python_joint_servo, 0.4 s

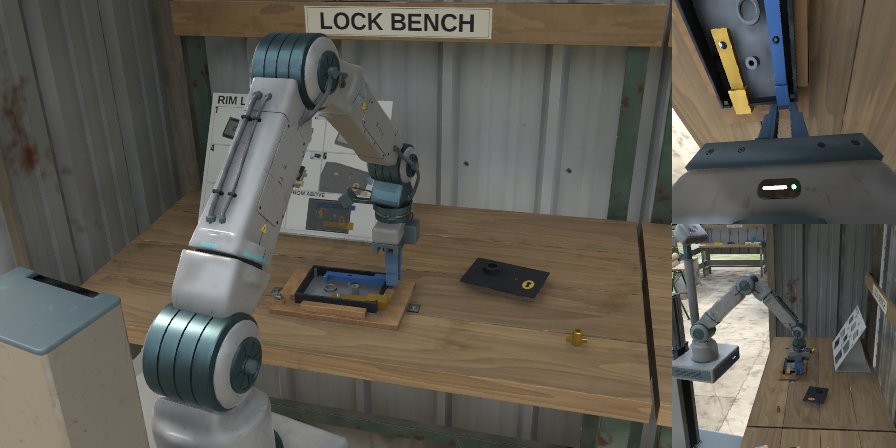R joints -5 40 -5 96 4 44 78, 601 12 44, -1 0 -100, 98 19 -1, 15. Torso joints 527. Base. Camera -497 -519 754, 77 46 -44, 49 -87 -5
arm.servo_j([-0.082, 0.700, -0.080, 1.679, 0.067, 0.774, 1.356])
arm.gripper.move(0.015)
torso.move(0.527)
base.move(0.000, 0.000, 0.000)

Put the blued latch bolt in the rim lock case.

arm.servo_j([-0.095, 0.708, -0.089, 1.681, 0.059, 0.763, 1.369])
arm.gripper.move(0.000)
